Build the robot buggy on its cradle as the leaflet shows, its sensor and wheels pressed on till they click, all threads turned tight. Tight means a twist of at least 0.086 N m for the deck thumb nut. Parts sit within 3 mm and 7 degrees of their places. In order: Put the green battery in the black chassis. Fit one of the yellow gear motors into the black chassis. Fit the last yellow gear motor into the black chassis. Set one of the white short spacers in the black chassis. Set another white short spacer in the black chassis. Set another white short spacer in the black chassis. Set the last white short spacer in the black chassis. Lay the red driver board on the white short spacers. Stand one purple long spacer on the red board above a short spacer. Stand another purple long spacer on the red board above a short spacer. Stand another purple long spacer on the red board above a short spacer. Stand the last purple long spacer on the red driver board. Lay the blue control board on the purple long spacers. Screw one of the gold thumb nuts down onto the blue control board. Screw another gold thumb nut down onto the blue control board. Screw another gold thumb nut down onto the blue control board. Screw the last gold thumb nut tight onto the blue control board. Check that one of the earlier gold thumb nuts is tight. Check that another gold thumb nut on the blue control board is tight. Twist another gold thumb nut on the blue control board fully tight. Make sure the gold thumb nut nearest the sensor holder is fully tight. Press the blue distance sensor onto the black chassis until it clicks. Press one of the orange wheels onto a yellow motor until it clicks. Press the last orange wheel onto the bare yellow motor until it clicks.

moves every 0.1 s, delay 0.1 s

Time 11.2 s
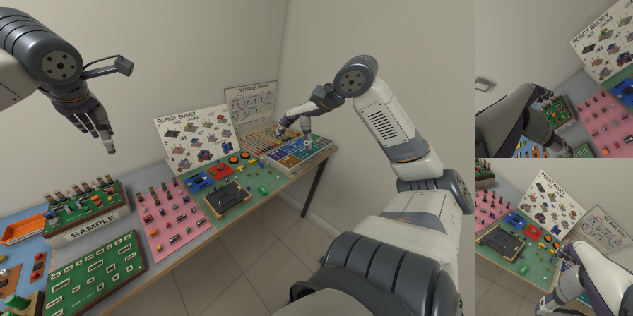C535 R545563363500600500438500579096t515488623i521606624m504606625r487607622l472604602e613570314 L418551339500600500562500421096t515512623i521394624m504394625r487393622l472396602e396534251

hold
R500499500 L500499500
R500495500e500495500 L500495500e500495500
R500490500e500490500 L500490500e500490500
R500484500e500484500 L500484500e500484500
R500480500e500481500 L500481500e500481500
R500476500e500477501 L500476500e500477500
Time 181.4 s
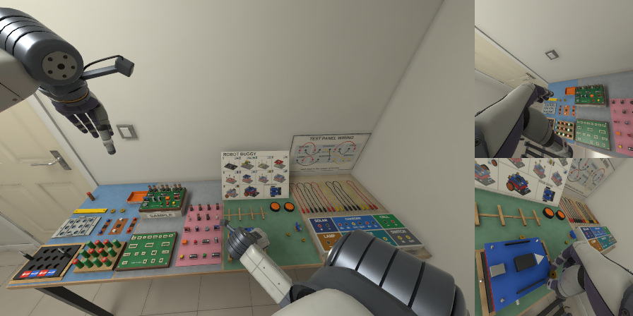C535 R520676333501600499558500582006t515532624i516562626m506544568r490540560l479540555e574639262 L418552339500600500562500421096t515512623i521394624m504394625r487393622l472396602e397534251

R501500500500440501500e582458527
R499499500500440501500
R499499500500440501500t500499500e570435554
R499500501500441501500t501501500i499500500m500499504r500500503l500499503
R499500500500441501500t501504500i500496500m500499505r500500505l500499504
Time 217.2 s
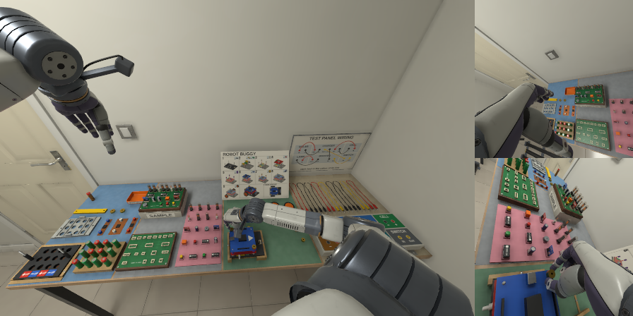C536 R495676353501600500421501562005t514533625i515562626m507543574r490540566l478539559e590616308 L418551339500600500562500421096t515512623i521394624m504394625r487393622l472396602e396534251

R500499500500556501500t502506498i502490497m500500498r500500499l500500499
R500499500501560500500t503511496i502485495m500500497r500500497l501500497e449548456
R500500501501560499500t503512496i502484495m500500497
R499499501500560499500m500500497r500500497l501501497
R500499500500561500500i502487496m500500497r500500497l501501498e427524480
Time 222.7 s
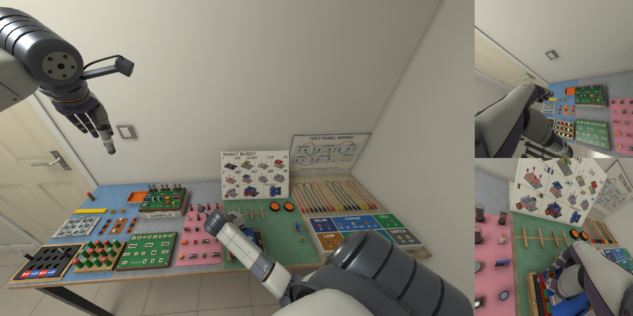C535 R495676353500600500571500570004t516533624i516560626m507544563r490542557l478542551e540643282 L418551339500600500562500421096t515512623i521394624m504394625r487393622l472396602e396534251

R500500500500473500500t501499500i500501500m500500501r501499500e532499502
R502500500500447500500t501497500i500502500
R502499499500441500500t500495500i499504500e573490512
R501500500500441500500
R499500501500440501500t500498500i500503500m500499501r500500501l500499501
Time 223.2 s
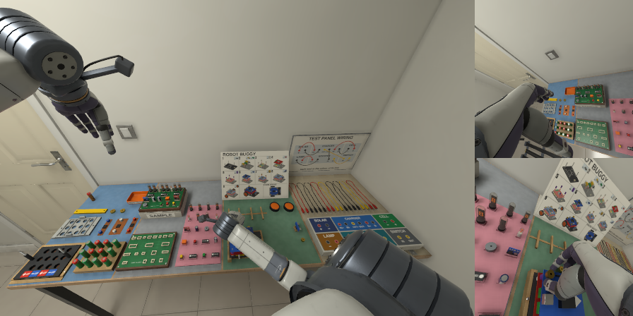C535 R495676353501600500503500600011t516528624i515564626m507544564r491541557l478542552e565639287 L418551339500600500562500421096t515512623i521394624m504394625r487393622l472396602e395534252

R498500500500440501500t499500500i500501499m500500502r500499502l501498503e566462536
R499499499500440501500t499505500i501492499m499499510r499500509l501497507
R500499499500443501500i501494500
R501499500499446501500t499504500i500495500
R501499501499473501500t500504500i500500499m500501502
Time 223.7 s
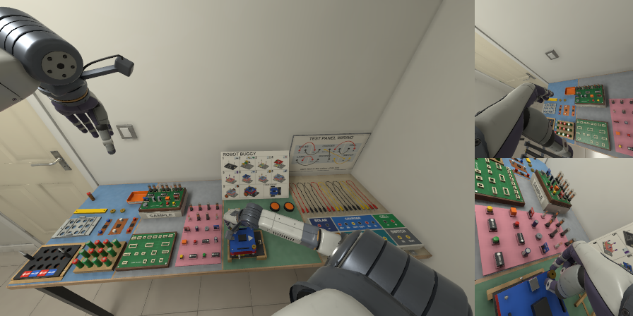C535 R494676353501600500417501555005t515532624i515562626m506543574r490540565l479539559e590617309 L418551339500600500562500421096t515512623i521394624m504394625r487393622l472396602e395534251

R501499501499513502500t500504500i500500499
R499500499500542501500t500502499i501495499
R500499499501555501500t501506498i501490498m500500498r500500499l500501499
R500499500501558500500t503511496i502485496m500500497r500500497l501500497
R500500501500559500500t503513496i502485495m500500497l501500497
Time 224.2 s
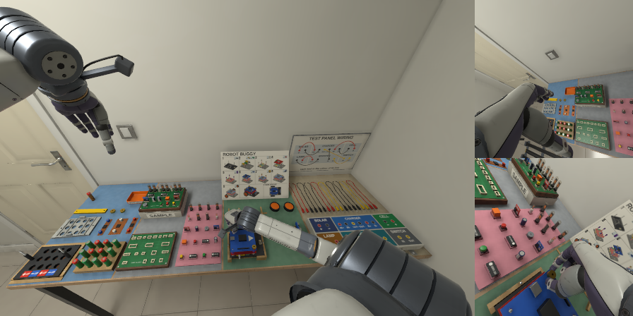C535 R495676353499600500463500593004t515534624i515561626m506544573r490540565l479539558e579632294 L418551339500600500562500421096t515512623i521394624m504394625r487393622l472396602e396534252

R500500501500561499500t502512496m500500497r500500497l501501497e430533468
R500499500500561499500m500500497r500500497l501501497
R500499500500560499500m500500497
R500499500500560499500m500500497r500500497l500500498e427506495
R499499499500542499500t500508498i501492498m500500499r500500499
